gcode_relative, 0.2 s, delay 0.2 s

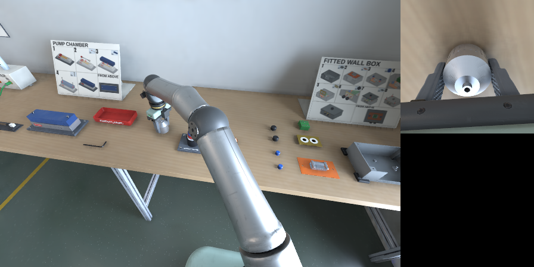R 578 444 24, 0 0 -100, 93 -37 0, 56. Base. Head 10 46. Camera 12 163 594, 69 12 -72, 17 -99 0

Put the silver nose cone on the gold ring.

G91 G1 X-7.9 Y-19.7 Z22.8 A0.1 B0.0 C7.9 S45.7
